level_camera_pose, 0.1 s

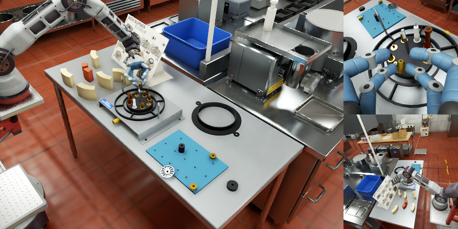R -139 871 1272, 23 47 -85, -97 21 -14, 26, tips 18 -21 131, 18 20 130, -18 14 147, -18 -13 147. Base. Camera 1012, 2 65 76, 100 -3 0
R465718568523547415403521486026t500500500i500500500m500500500r500500500 B500500500

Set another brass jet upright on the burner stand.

R461721564521533408402502478027m500495498r500505498
